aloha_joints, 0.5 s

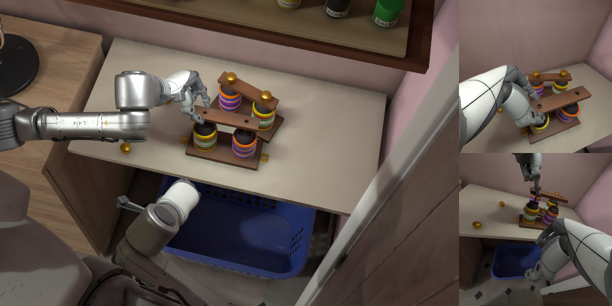R joints 12 32 -68 141 -15 -99 90, 385 -82 102, 6 25 -97, 98 -21 0, 44, tips 12 9 134, 16 92 135, 7 47 80, -11 43 71. L joints 38 21 -53 111 12 -80 95, 614 -50 168, 6 -51 -86, -98 -20 5, 21, tips 13 -17 134, 17 -60 135, 7 -49 68, -11 -47 60. Torso joints 862. Base. Camera 13 -385 1287, 41 18 -89, 44 -90 2
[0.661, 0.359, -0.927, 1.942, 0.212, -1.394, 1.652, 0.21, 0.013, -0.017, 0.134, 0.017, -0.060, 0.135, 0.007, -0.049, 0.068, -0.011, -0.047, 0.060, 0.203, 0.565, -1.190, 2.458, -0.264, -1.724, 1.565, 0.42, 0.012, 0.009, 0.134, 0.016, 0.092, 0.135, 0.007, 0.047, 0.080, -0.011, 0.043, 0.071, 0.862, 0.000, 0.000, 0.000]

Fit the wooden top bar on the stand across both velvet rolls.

[0.643, 0.365, -0.956, 1.907, 0.188, -1.339, 1.653, 0.06, 0.014, -0.035, 0.131, 0.020, -0.043, 0.128, 0.007, -0.049, 0.068, -0.011, -0.047, 0.060, 0.204, 0.564, -1.190, 2.460, -0.264, -1.727, 1.564, 0.42, 0.012, 0.010, 0.134, 0.016, 0.092, 0.135, 0.007, 0.047, 0.080, -0.011, 0.043, 0.071, 0.861, 0.000, 0.000, 0.000]
